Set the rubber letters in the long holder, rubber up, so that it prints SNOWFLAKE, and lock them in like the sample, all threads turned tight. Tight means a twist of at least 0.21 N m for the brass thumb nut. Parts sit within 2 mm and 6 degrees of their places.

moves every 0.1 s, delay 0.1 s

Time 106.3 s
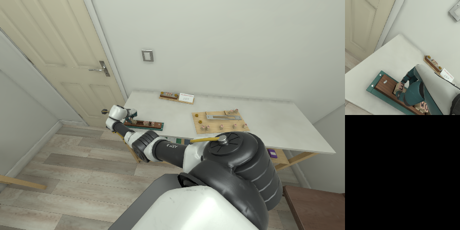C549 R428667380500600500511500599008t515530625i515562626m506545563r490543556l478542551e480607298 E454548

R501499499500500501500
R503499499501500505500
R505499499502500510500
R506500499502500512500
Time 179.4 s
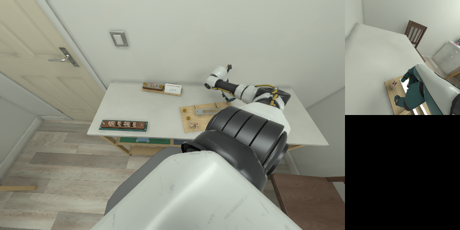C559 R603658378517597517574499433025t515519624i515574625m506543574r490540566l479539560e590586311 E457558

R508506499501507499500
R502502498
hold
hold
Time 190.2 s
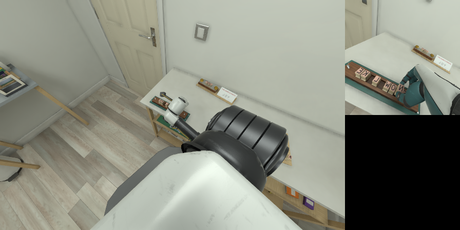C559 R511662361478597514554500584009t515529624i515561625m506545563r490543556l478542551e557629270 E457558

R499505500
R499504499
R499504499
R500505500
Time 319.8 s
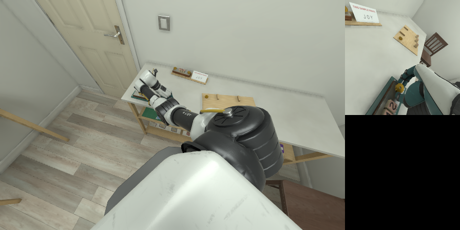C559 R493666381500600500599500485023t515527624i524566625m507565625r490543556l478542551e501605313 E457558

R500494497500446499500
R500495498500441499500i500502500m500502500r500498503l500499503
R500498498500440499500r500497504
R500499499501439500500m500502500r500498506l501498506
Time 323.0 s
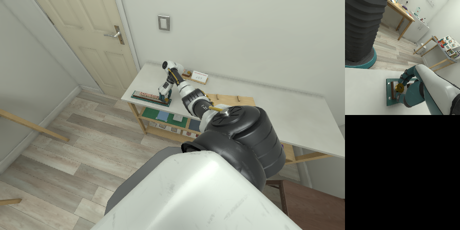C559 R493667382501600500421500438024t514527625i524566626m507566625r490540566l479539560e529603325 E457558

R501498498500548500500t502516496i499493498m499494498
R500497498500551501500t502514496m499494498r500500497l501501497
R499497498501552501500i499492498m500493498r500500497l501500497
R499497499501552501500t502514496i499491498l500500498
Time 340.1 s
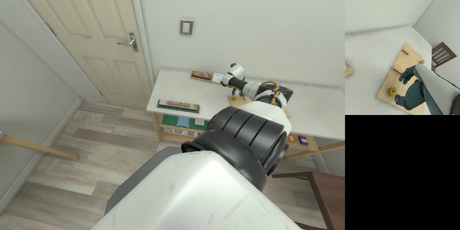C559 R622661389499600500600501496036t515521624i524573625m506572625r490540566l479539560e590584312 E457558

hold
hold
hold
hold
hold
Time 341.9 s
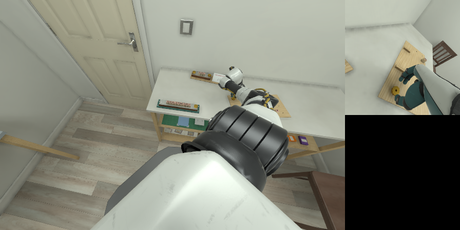C559 R622667390499600500600500495036t515521624i524573625m506572625r490540566l479539560e585590313 E457558

R498512498
hold
hold
hold
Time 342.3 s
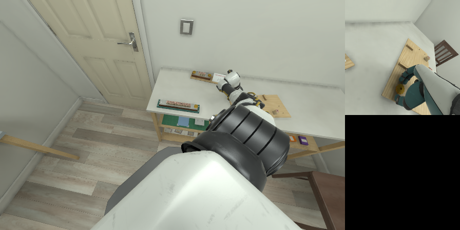C559 R622672390500600500600500495036t515521624i524573625m506572625r490540566l479539560e578596314 E457558

Rt500505500i500495500m500496500
R498497498
Ri500494500m500496500
Rt500504500i500494500m500496500
Ri500494500m500496500
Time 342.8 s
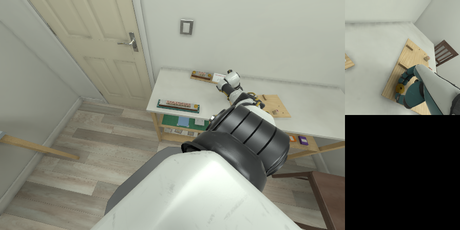C559 R622672390500600500600500495027t515525624i524567626m506568625r490540566l479539560e578596314 E457558

Rt500501500i500494500m500496500
Rt500499500i500499499m500496500
Rm500496500
Rt500501499i499498499m500501500
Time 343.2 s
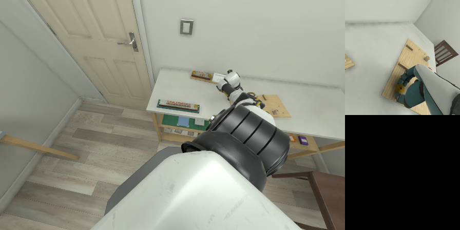C559 R622672390500600500600500495023t515525625i524563626m506564625r490540566l479539560e578596314 E457558

Rt501508498i499495499m500499499l500500499
Rt501512498i499493499m500497499r500500497l500500497
Rm500496499l501500497
R499494498r500500497
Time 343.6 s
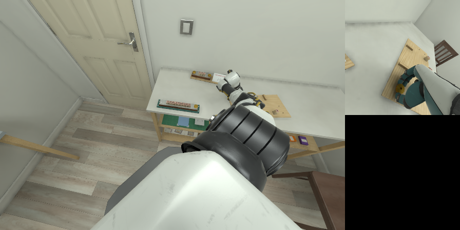C559 R622672390500600500600500495021t515527624i524562626m506563625r490540564l479539558e578596314 E457558

R500482498m500496498r500500497l501501498
R497469499500498500500i499493498l501500498
R483461504497487500500t501511497r500500497l500500498
R465464509494474499500t501513497i498492498m500495498r500500497l500500498
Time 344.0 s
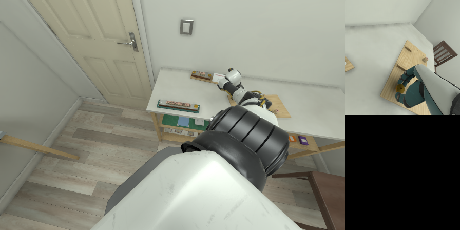C559 R622667390500600500600500496020t515527624i524562626m506563625r490540561l479540555e584591312 E457558

R447473514491461498500t501514496i498492497l500500498
R437484516490453497500i498491497r500501498l500501498
R432491515490449496500
R431493514492447495500r499501499l500501499
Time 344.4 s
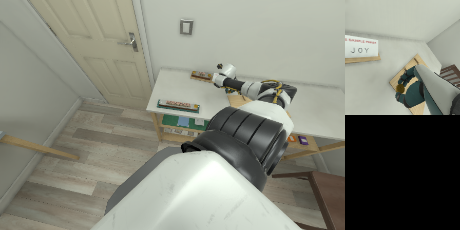C559 R605657394505599491592499540020t515527624i524562626m506563625r491540558l479540553e593579312 E457558

R432495510495447495500
R432496507496447495500r499501499l500501499
R431497504498445495500
R432497502499445496500
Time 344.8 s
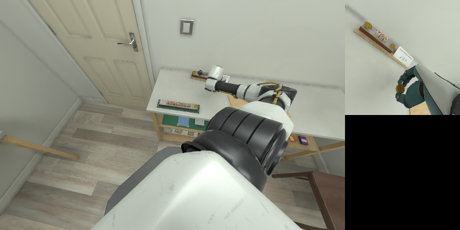C559 R579655399520598491543500590020t515527624i524562626m506563625r490541557l478541552e593581310 E457558

R432498499500443498500r500502499
R433498496500444499500
R440498494501449500500
R446498494501454501500
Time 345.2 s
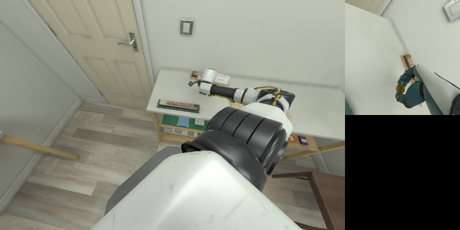C559 R554655399525596507471501596020t515527624i524562626m506563625r490543556l478542551e593584309 E457558

R453499493500459502500
R457499493499462502500
R459499492498464502500
R460499491497465502500
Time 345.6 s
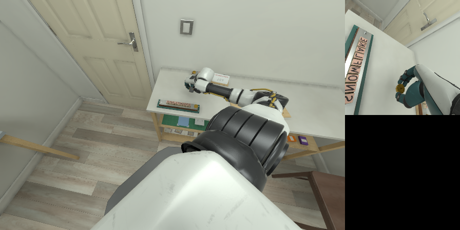C559 R535655397517597519423501564020t515527624i524562626m506563625r490543556l478542551e590588309 E457558

R459500489496463502500
R457500487496461501500
R452501484494456501500
R447501482493452500500
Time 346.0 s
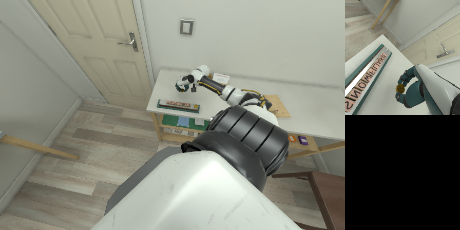C559 R519655393505598520402501521020t515527624i524562626m506563625r490543556l478542551e581595313 E457558

R442502479491448499500
R441503476491448497500
R445505475491451495500
R452507475492456493500
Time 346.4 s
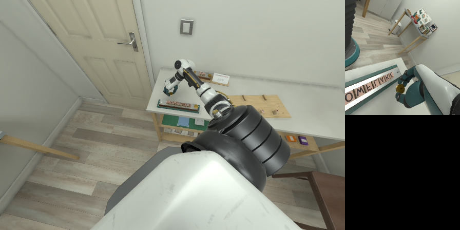C559 R498657385496599510410501456020t515527624i524562626m506563625r490543556l478542551e550606321 E457558

R466508480494468494500
R482510487496482496500
R496510494499494497500
hold
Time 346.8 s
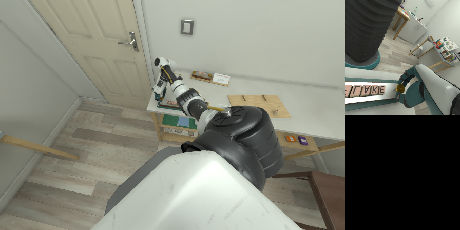C559 R484661378499600500439500421020t515527624i524562626m506563625r490543556l478542551e522602325 E457558

R501500498500500499500
hold
hold
hold
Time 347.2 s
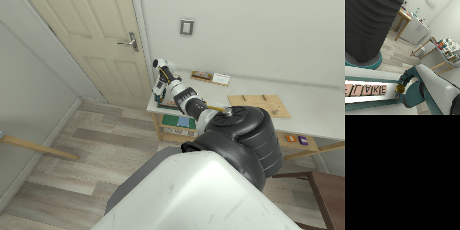C559 R484662378500600500440500420020t515527624i524562626m506563625r490543556l478542551e519601325 E457558

hold
hold
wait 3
R501499498
hold
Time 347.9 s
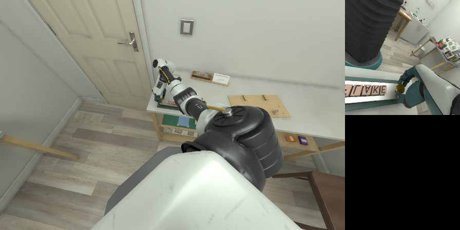C559 R484662378500600500439500420020t515527624i524562626m506563625r490543556l478542551e520601325 E457558

R501500498
R501501498501500501500
R500503498
R500503498
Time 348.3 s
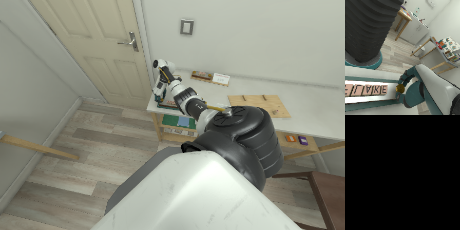C559 R484663377500600500439500420020t515527624i524562626m506563625r490543556l478542551e520602325 E457558

R500502499
R500502499
R500503498
R500503498
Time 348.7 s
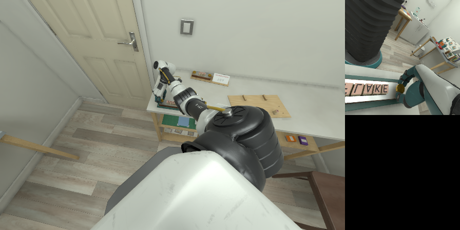C559 R484665378499600500439500420020t515527624i524562626m506563625r490543556l478542551e519601325 E457558

hold
hold
R500498498
hold
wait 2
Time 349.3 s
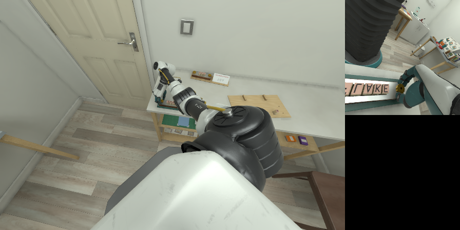C559 R484666377500600501439500420020t515527624i524562625m506563625r490543556l478542551e519601325 E457558

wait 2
R501498499500516499500t500512497m500496499
R500498499500533499500
R501498499500545500500t501511498
R501499500500551501500t502510498i499492498
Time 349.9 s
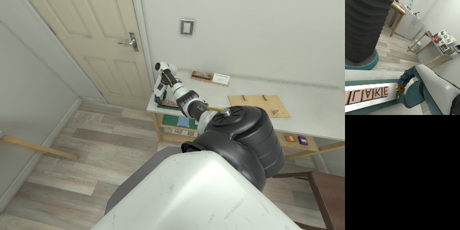C559 R484666377501600500421501439020t513527624i524562625m506563625r490543556l478542551e531609320 E457558

R501499500500555501500t502509498i499493498m500496499
R500498500500557500500t502508498m500497499
R500498499501555500500t502506499i499493498
R500499499501555500500i499494498
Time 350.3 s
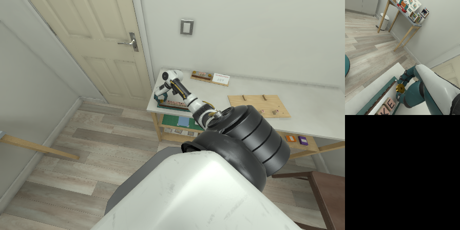C559 R484666378501600499400501506021t514527624i524562626m506564625r490543556l478542551e547618308 E457558

R500499499501554501500
R500499500501556500500t503505499r500499501l500500501
R500499500501557500500t503506499
R500499500501559499500
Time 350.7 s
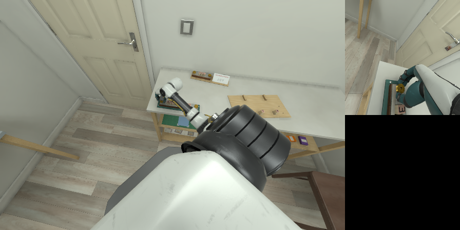C559 R484666378500600499423501564021t514527624i525562626m506564625r490543556l478542551e546624297 E457558

R500499499501562499500
R500499499500563499500
R500499499500564499500
R501499499500565499500
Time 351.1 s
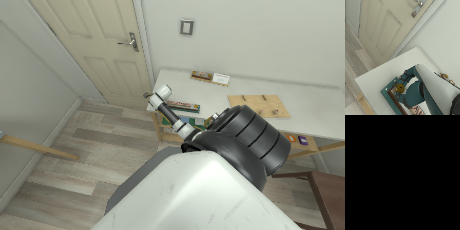C559 R484666378499600499492501600021t515527625i525562625m506564625r490542557l478542552e530628287 E457558

R500499499501565498500
R500499499500564498500
R500499499500565499500
R501499499500563499500t501508498r500501499
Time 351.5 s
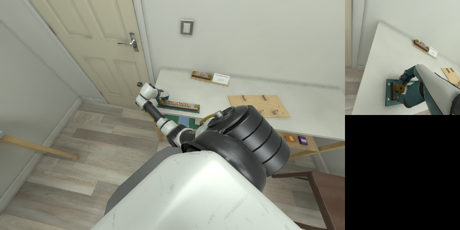C559 R485666379500600500571501571021t515526625i525562625m506563625r490542557l478542552e511623293 E457558

R500498499500559499500
R501498499500556499500t502509498l501500499
R501498498500542500500t503510498i498494498
R501498498499523500500t504510498m499496499
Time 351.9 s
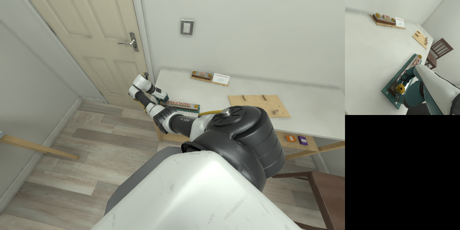C559 R485666379500600501600500499021t514526624i524561625m506563625r490543556l478542552e497608308 E457558

R501498498499508500500
Rt503509498m500497499
R500498498t502508499i499495499m500499500
R500498498500499500500t501506499i500496499
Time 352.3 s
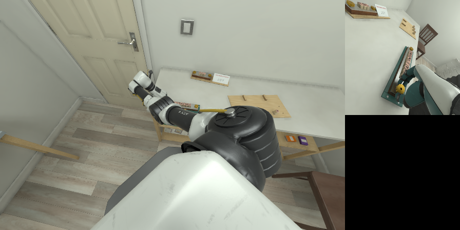C559 R485666378501600500598499478021t515526624i524561625m506562625r490543556l478542551e495602313 E457558

R499496498500493500500t500502500i500499500
R499495498500484500500t500499500i500501500m500501500
R499493498500469500500t500497500i499503500m500503500
R499492498500456500500t500496500i500504500m500504500
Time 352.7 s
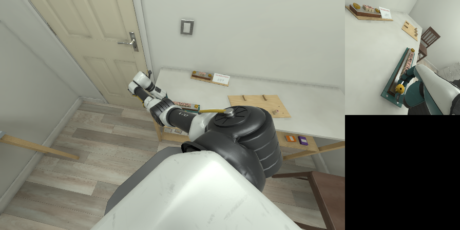C559 R485665378501600500600499492023t515525625i524563626m506564626r490543556l478542551e497608308 E457558

R500494498500446500500
R500496499500442500500t500499500
R500498499500438500500t500501500i500503500m500503500r500498503l500500503
R500498499501438500500t500502500r500499503l500499503
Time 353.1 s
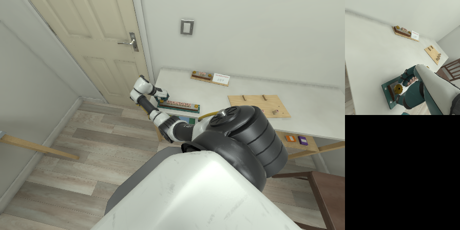C559 R485664378500600499580500560030t515522625i524567626m506567626r490543556l478542551e509622294 E457558

R501498499501438501500m501502500r500498507l501498506
R500498499500438501500r500500504l500499503
R500498499500437501500r500500504l500500503
R500499500500438501500r500500502l500500502
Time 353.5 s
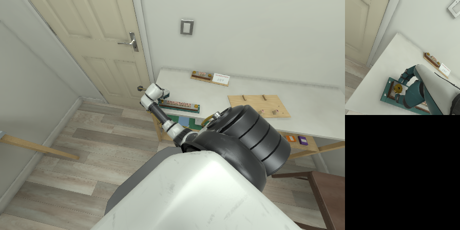C559 R485664378501600499510501599031t515523625i524569626m506570626r490541563l478540557e528628287 E457558

R500499500500439501500r500500502
R499498500500441501500
R499498499500443501500r500499501l500500501
R499498499499445501500r500499501
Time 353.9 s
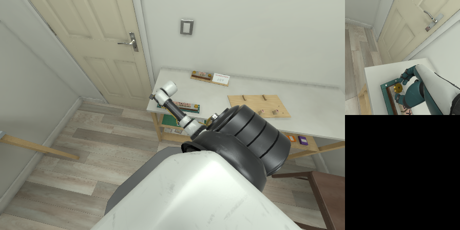C559 R485664378502600500443501582030t515523625i524569626m507570626r490541565l478540558e542626293 E457558

R499498500499447501500r500499501
R499498500499446501500l501499501
R499498500499446501500
R499498500498445501500
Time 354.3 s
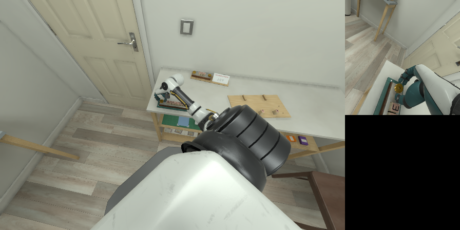C559 R484664378502600501403501523030t515523625i524569626m507570626r490540566l478539559e548618306 E457558

R499498500498445501500
R499498499498448501500
R499498498499454500500
R499499498499459500500
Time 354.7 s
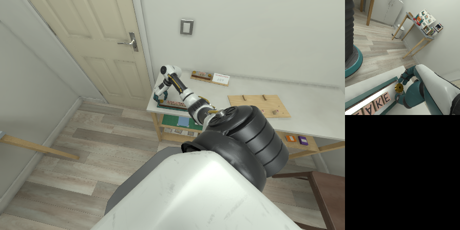C559 R484665378500600501412501453030t515524625i524569626m507570626r490540566l479539560e533610319 E457558

R499498497499468500500
hold
R501497497499495499500
hold
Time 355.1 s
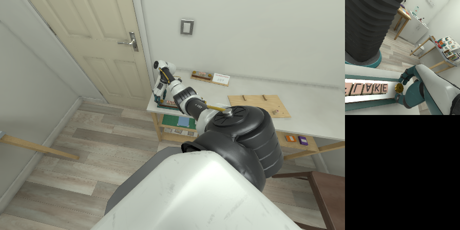C559 R484665378499600500439500421030t515524625i524569626m507570626r490540566l479539560e519601326 E457558

R500497498
R499498498t500507500i500494500m500494500
R499500498
R499503498500501500500t500503500i500498500m500497500
